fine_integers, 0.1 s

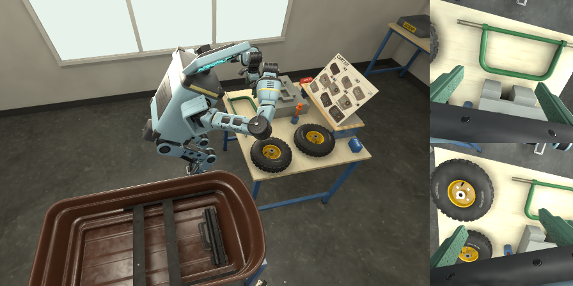R 427 -225 350, 0 1 -100, -42 91 1, 110. L 433 -12 292, 0 0 -100, 0 100 0, 110. Base. Camera -67 -1163 1227, 14 62 -77, 97 -22 0
42746,-22515,35026,6711,-30672,-186,11000,43281,-1210,29193,3,-31394,0,11000,0,0,0

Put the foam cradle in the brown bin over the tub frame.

42632,-22611,35057,6713,-30674,-192,11000,43167,-1296,29243,-2,-31420,-6,11000,5425,-543,-1035
